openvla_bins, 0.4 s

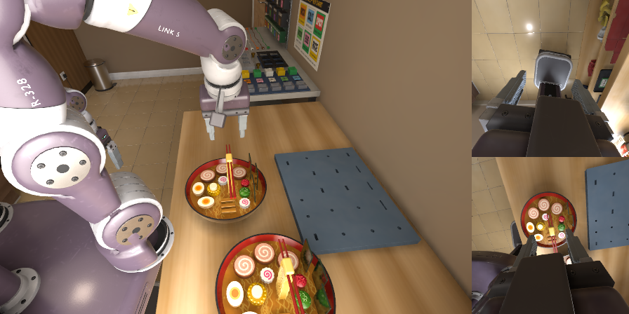R -21 -61 543, 1 56 83, 99 -9 5, 60. L -428 20 749, 3 75 67, 99 4 -10, 94. Base. Camera 594, -3 -74 -67

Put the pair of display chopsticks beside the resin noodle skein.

done
